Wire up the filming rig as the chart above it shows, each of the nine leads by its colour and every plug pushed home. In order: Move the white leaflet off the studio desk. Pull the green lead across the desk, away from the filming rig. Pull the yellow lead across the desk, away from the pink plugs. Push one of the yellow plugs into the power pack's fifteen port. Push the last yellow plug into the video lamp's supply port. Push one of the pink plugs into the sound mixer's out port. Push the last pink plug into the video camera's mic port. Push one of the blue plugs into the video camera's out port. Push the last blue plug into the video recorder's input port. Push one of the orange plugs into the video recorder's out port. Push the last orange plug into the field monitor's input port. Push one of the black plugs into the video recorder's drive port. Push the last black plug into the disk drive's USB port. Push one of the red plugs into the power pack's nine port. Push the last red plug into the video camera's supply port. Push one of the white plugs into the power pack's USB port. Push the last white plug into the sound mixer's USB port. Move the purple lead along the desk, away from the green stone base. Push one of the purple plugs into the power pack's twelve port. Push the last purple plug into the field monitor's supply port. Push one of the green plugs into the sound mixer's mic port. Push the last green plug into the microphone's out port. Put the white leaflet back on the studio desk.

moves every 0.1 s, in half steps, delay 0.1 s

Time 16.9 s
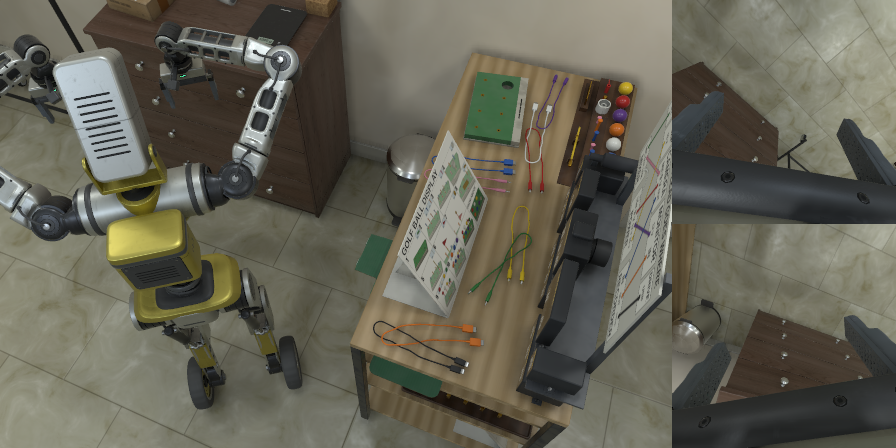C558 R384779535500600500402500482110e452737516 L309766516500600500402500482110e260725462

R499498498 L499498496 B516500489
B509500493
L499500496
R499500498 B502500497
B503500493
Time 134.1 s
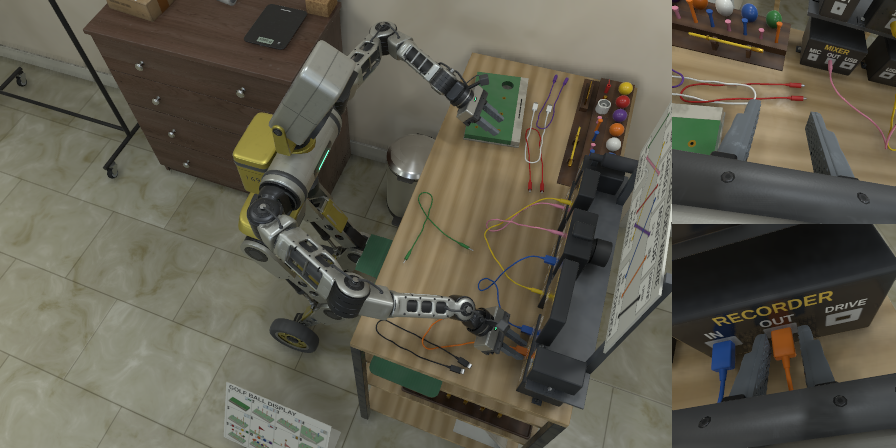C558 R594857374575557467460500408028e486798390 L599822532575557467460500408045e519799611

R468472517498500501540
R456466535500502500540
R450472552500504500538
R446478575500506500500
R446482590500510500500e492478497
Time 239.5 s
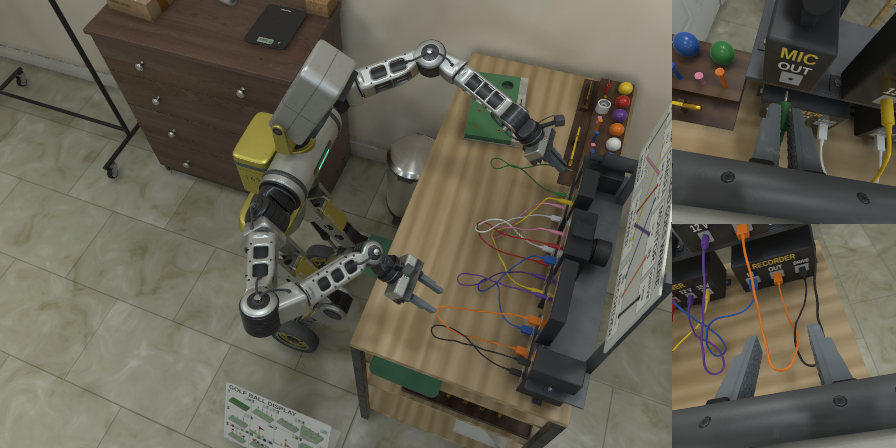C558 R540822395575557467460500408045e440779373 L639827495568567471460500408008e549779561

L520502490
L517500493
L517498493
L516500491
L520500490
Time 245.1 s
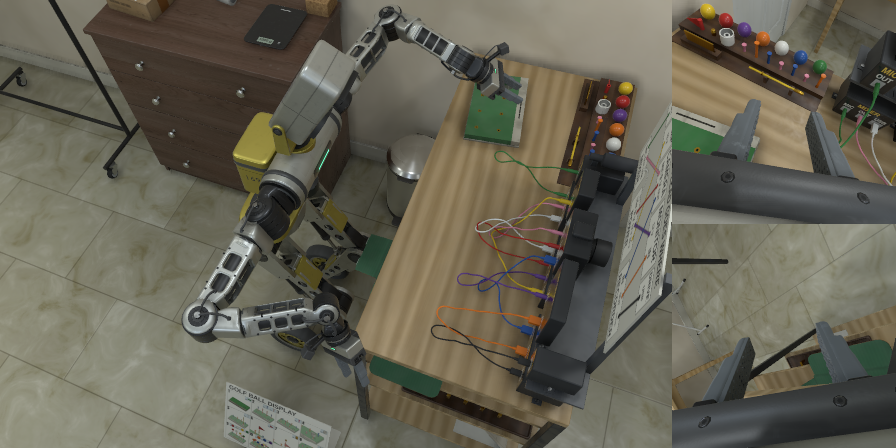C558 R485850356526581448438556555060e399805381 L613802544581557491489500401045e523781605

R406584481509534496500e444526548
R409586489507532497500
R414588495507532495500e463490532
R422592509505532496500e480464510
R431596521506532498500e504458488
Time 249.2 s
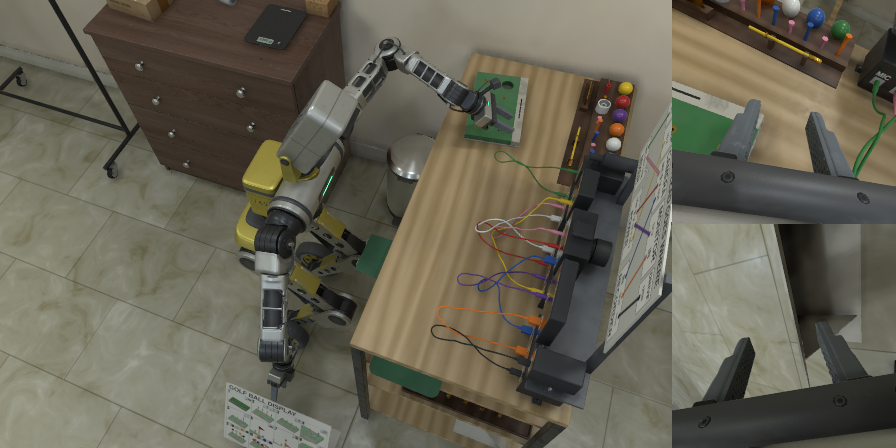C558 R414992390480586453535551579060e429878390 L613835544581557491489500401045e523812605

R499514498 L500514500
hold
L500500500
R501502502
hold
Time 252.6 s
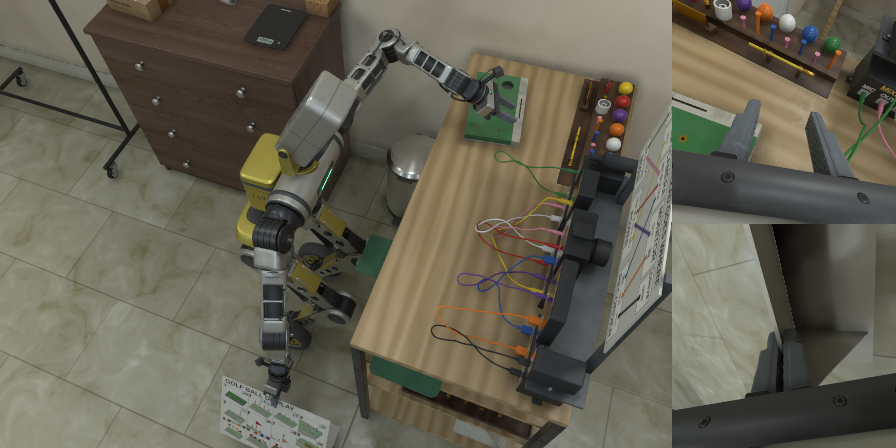C558 R411995382480587454535550579003e430877399 L613821544581557491489500401045e523802605

R500462500e501462502 L501464502e498462501
R499460498e500460500 L500460500e500462500
R500460500e500460500 L500460500e500462500
R500462500e501462502 L500464500e500462500
R500460500e502462499 L500464500e500462500
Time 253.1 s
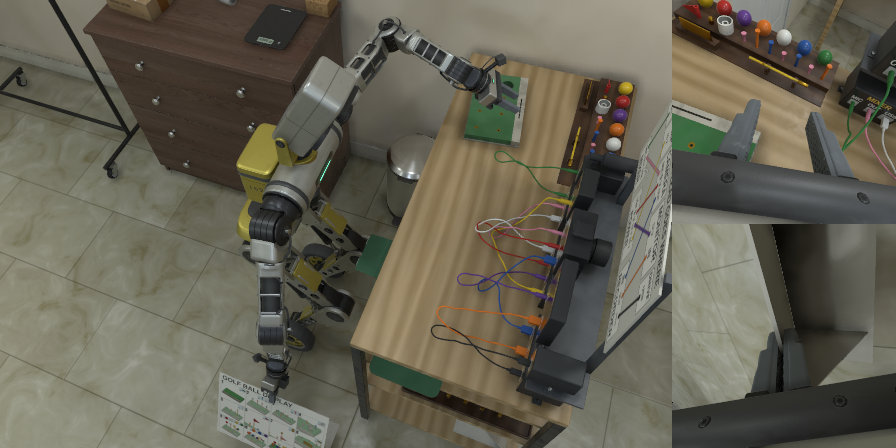C558 R411985382480587454535550579003e429867399 L612812544581557491489500401045e523792605

R498460501e500462500 L500464500e498462501
R500460500e500460500 L500462500e500462500
R500460500e501462502 L500460500e500462500
R500460500e501462502 L501462502e498460501
R500460500e501462502 L501462502e498460501
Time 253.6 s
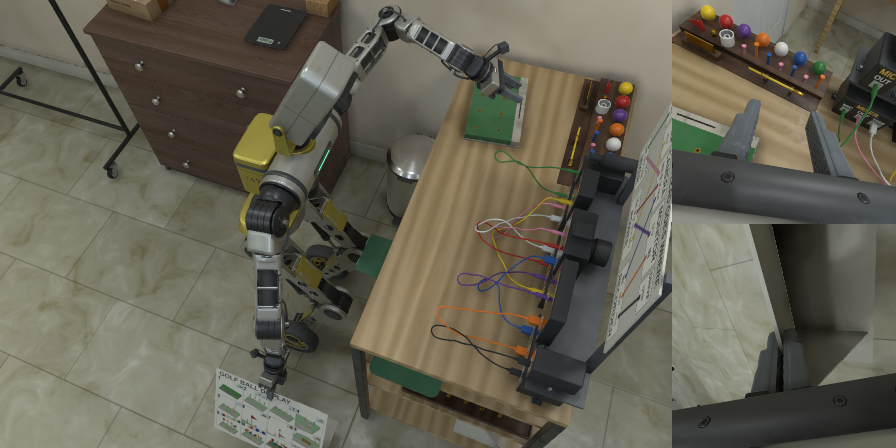C558 R411974382480586454535550579003e430856399 L612800544581557491489500401045e523781605

R500460500e500460500 L500460500e500460500
R500460500e500460500 L500462500e500462500
R500460500e501462502 L500462500e500462500
R500466500e503466507 L500468500e499462503
R500476500e503474514 L500478500e499468503
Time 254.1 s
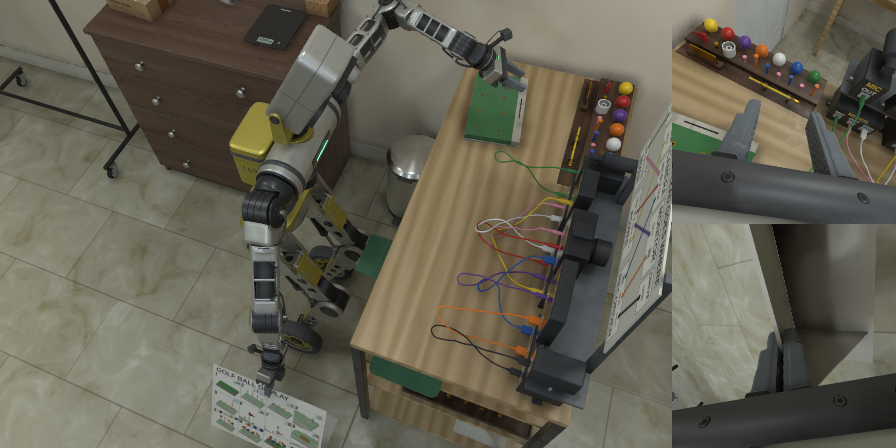C558 R411963382480586454535550579003e430845399 L613789544581557491489500401045e523770605

R500486500e501488513 L500488500e499482503
hold
hold
hold
hold
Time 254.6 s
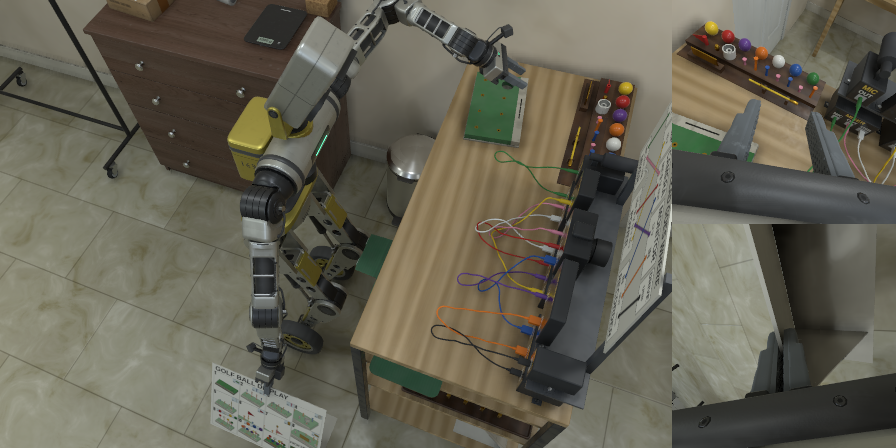C558 R411961382480587454535550579003e430842402 L612787544581558491489500401045e523766605

hold
R510472494
R523444489498498501500
R537418479
R545402478500496500500
R547392473498496501500e495404429
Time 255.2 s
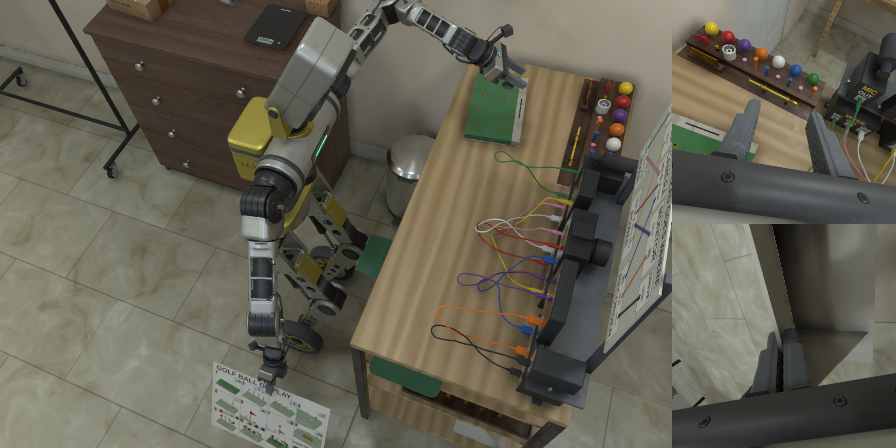C558 R415950380480586454534550579003e430832391 L613787544581557491489500401045e523766605

R548390474498496501500e490404442
R550388474498496501500
R550388474498496501500
R550390474497496499500
R551390471497496499500
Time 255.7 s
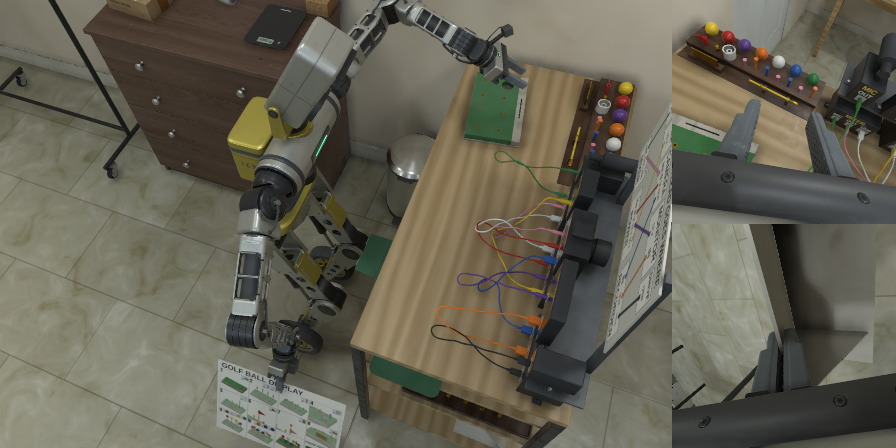C558 R429920373481586453530550581003e424806376 L612787544581557491489500401045e523766605

R549388472498494501500
R549388472497494499500
R545388472497494499500
R542388470497494499500
R539388469497492499500
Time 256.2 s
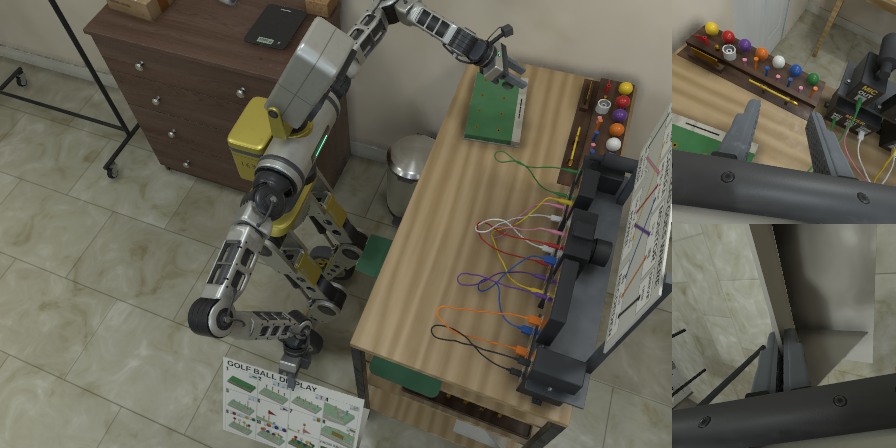C558 R442889366483586453526550582003e409785376 L613787544581557491489500401045e523766605

R534388467497490499500e443464529
R529388465497488499500e442470534
R526386464495486498500e449474533
R522386463496486500500e454480531
R519384462497486499500
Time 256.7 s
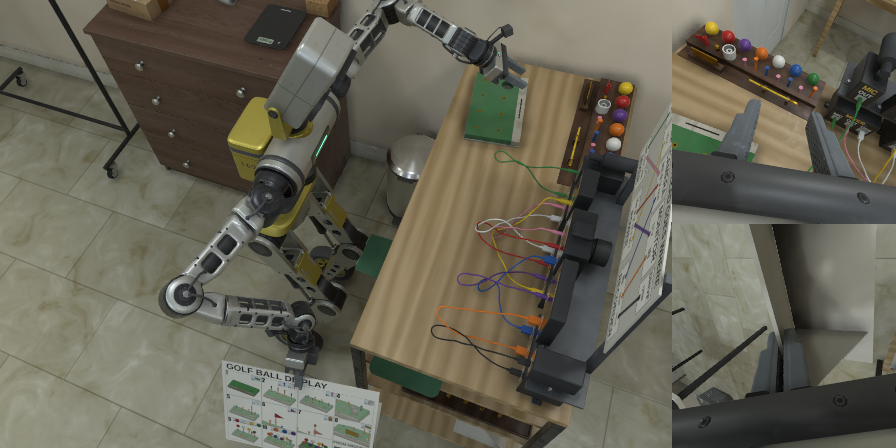C558 R451858357488587451518550585003e394775384 L613787544581557491489500401045e523766605

R514384460497484499500
R511384457496482500500
R509384458496482500500
R508384460496480500500e490508508
R510388472496478500500
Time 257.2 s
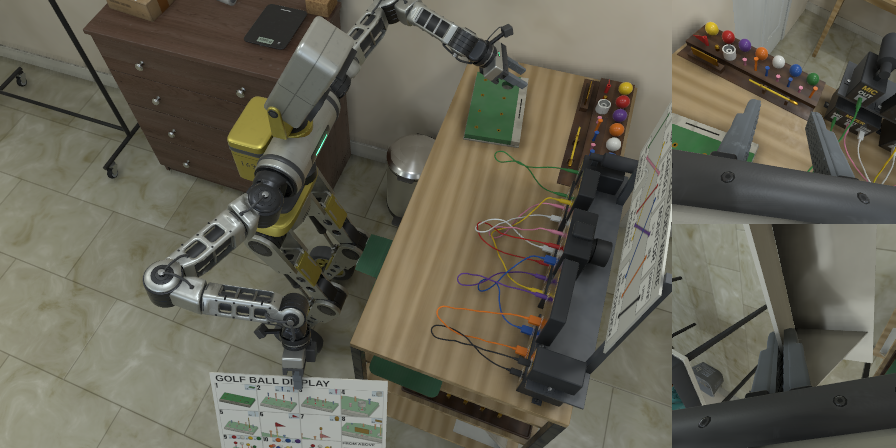C558 R455826347496587451505549587003e387773390 L612787544581557491489500401045e523765605

R516396485496472500500
R523410508497466499500 L501500502
R529420529497458499500
R535432555497450499500
R540444574497444499500e501514497
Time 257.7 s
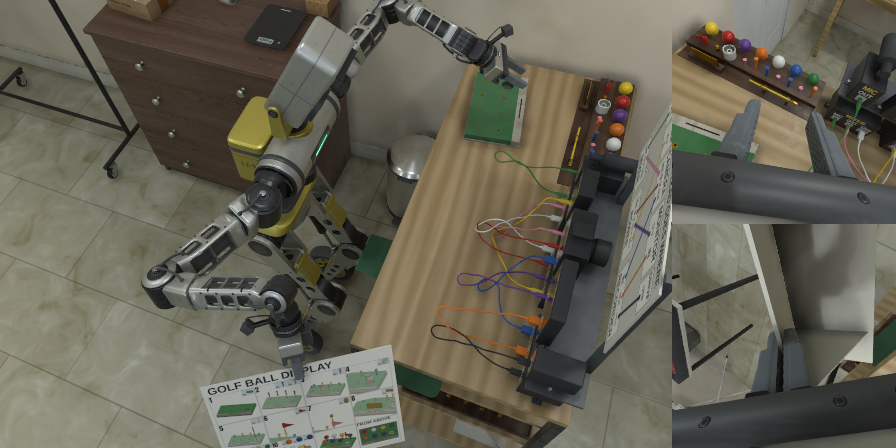C558 R459800346511587452478550584003e387774390 L613787544581557491489500401045e523765605

R546454589497444499500e511516489
R550464599497448499500
R556474603500456500500
R560482603500462500500
R567494603499472498500
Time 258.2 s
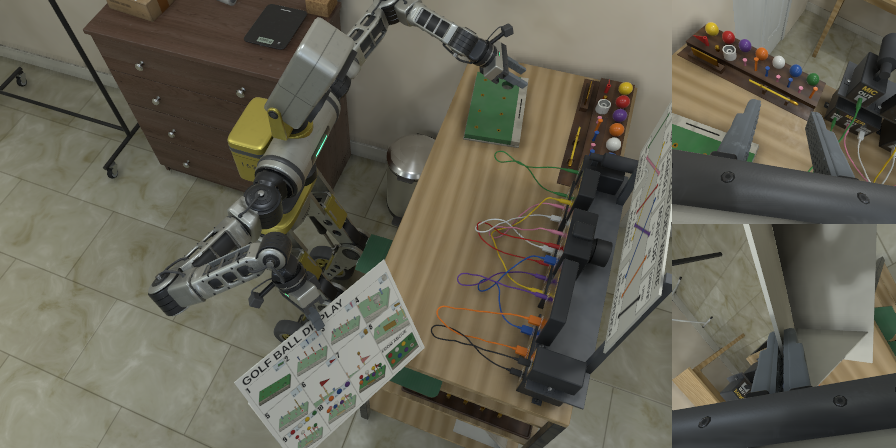C558 R472788371533587463441550563003e392777385 L613787544581557491489500401045e523766605

R569500604499480498500
R571506603500486500500e646510444
R575508602502488499500e658500459
R576508603501490497500e653480480
R573508607501490497500e637458499
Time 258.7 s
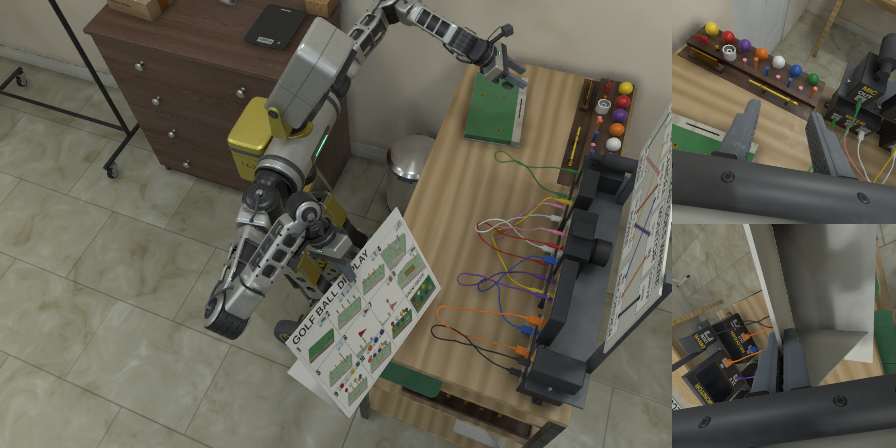C558 R491788399539587469430550551003e426778371 L613787544581557491489500401045e523766605

R572506605499488498500e618436515
R571506603500488500500e604424530
R573508602500490500500e595416544
R573508602499490498500e587416556
R572506600499490498500e590436565
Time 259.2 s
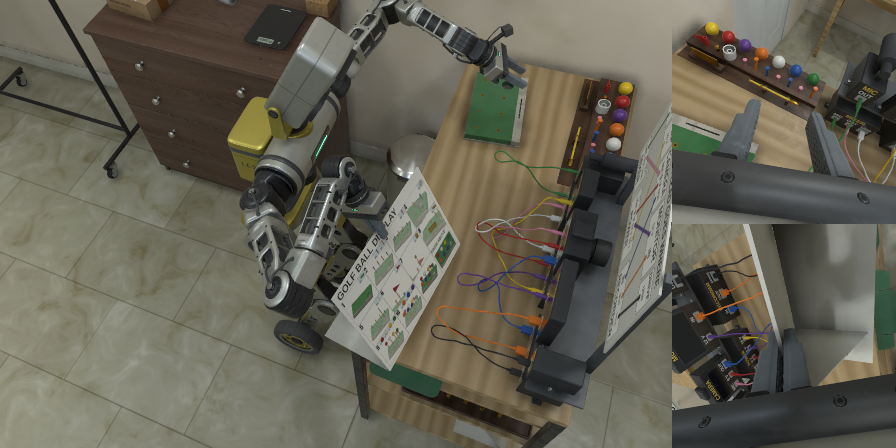C558 R510791427542587474425550544003e459761378 L613787544581557491489500401045e523766605

R572506600501490497500e595462572
R573508602502490499500e593478577
R570510601502490499500e584486581
R564516591501490497500
R554524571501492497500
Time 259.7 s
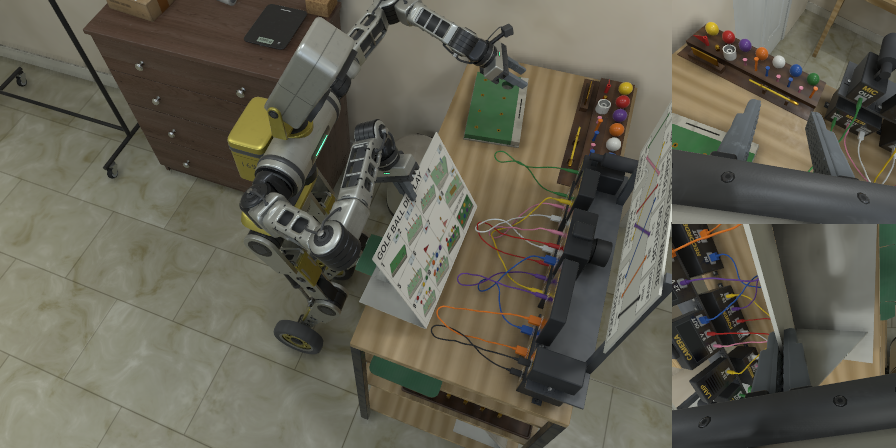C558 R529793455544587478421549537003e484750398 L613787544581558491489500401045e523766605

R533538541
R513546512
R506540500
R503530497
R504524499
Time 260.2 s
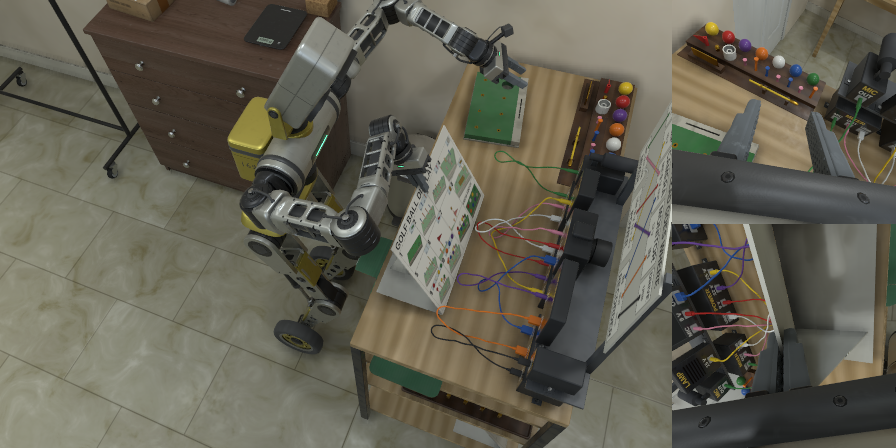C558 R537803465546587480420550534003e493754406 L613787544581557491489500401045e523766605

R504522499
R502512499
hold
R499504498
hold
hold
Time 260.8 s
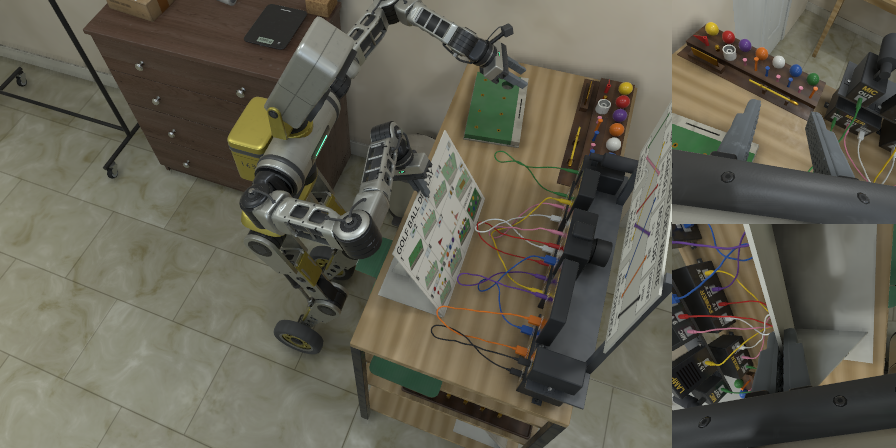C558 R538807465546587480421550535003e494756406 L613787544581557491489500401045e523766605

R500498500
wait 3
R500500500500500500540
R500500500500500500540
R500500500500500500539
hold
hold
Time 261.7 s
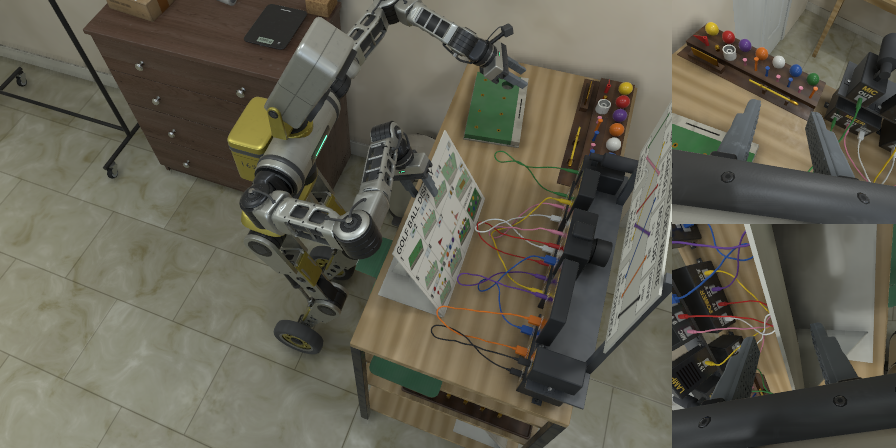C558 R538807465546587480421550535051e494757406 L613787544581557491489500401045e523766605

hold
R496494501
R484478504
R473456507498500501509
R462432502
R454422488500500500500
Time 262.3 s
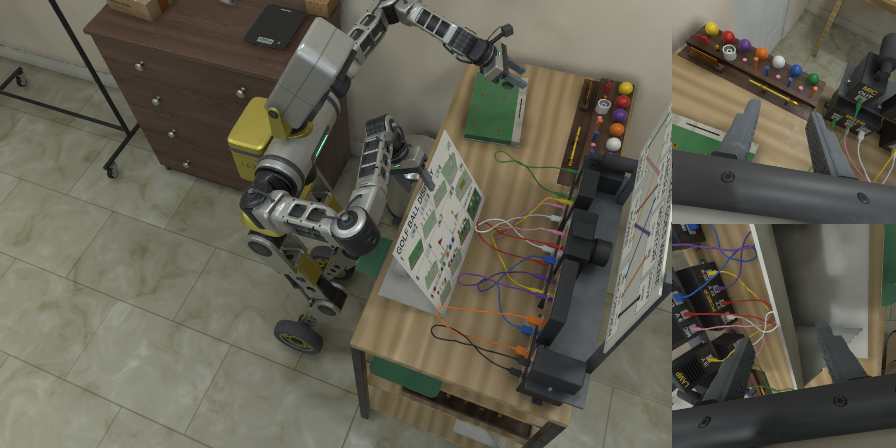C558 R534800466546587480421550534060e493754406 L613787544581557491489500401045e523766605

R455426462
R460436447e435462457
R468452452e436462463
R479470469
R493488488
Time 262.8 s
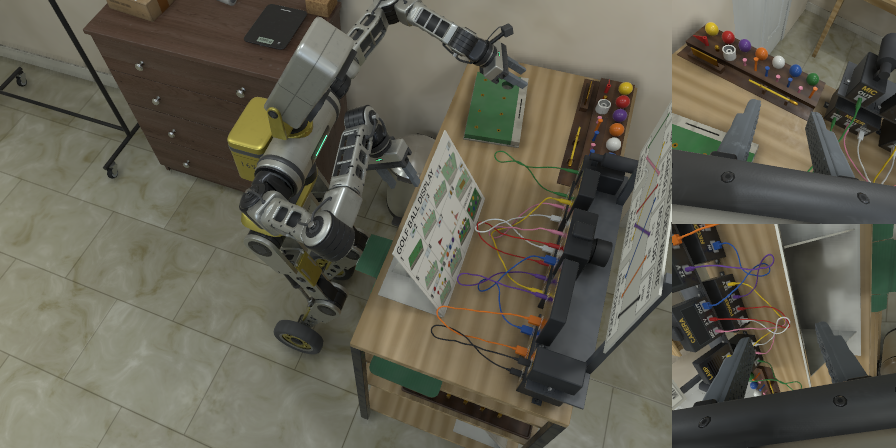C558 R523783456546586480421550535060e480744398 L612787544581557491489500401045e523766605

hold
R500500500
hold
hold
hold
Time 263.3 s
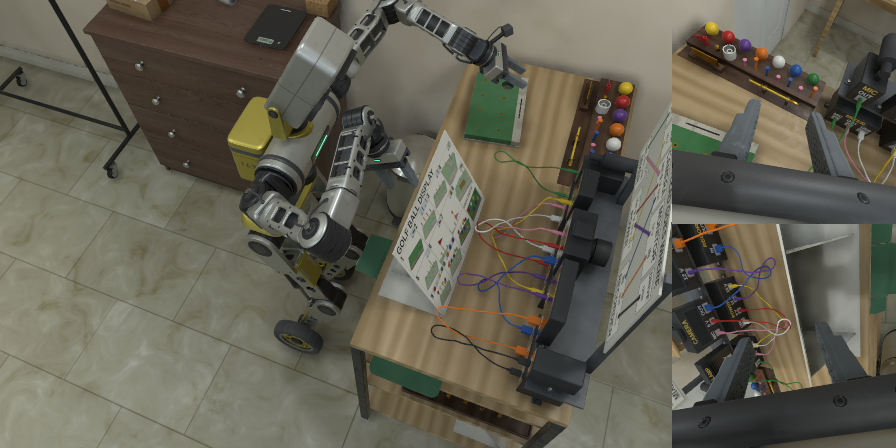C558 R523782455546587480421550534060e478743397 L613787544581557491489500401045e523766605

hold
hold
hold
hold
hold
